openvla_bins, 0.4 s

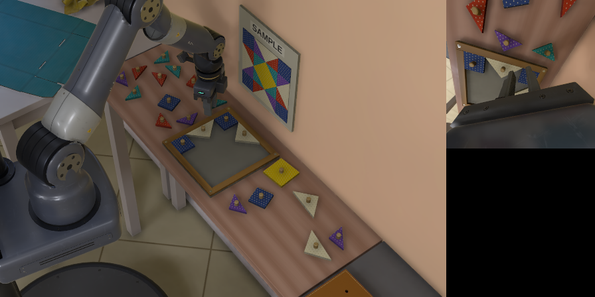R -34 -111 1994, 2 65 76, 34 -72 61, 24. Base. Camera 1496, -1 -65 -76

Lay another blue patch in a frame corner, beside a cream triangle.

67 102 157 129 154 157 57 128 128 128
